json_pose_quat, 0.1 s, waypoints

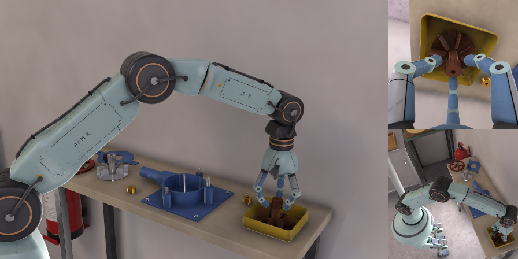R 497 -358 70, 0 0 -100, 26 96 0, 43, tips 0 -30 147, 26 15 146, -26 15 147. Base. Camera -453 -739 606, 78 53 -32, 56 -83 0
{"arm": {"position": [0.497, -0.358, 0.070], "rotation": [0.000, -0.133, -0.991, 0.000], "gripper": 0.043, "thumb": [0.000, -0.030, 0.147], "index": [0.026, 0.015, 0.146], "middle": [-0.026, 0.015, 0.147]}, "base": [0.000, 0.000, 0.000]}

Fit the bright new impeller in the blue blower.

{"arm": {"position": [0.497, -0.356, 0.086], "rotation": [-0.001, -0.128, -0.992, 0.001], "gripper": 0.044, "thumb": [0.000, -0.031, 0.147], "index": [0.026, 0.015, 0.147]}}
